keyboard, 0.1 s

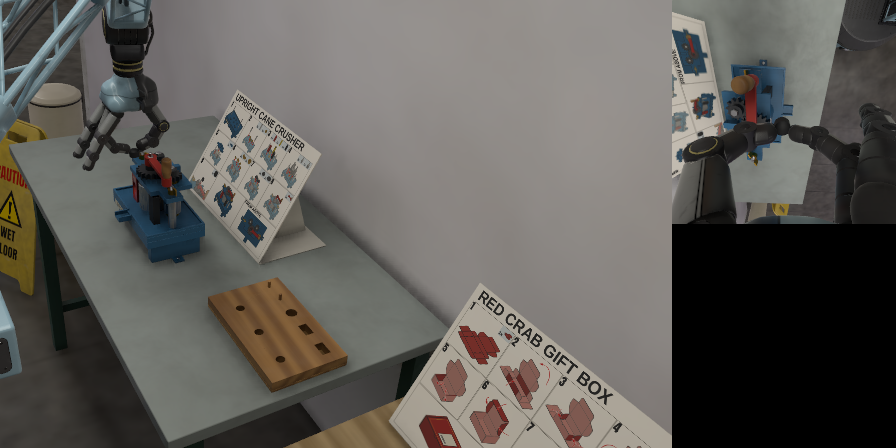R -375 709 1406, 0 100 0, -84 0 -55, 13, tips 0 -21 158, 30 104 172, 0 16 161, -30 107 171. Base. Camera 973, 5 52 85, 100 -10 0

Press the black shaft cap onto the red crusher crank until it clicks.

> d4 f3 w16 x13
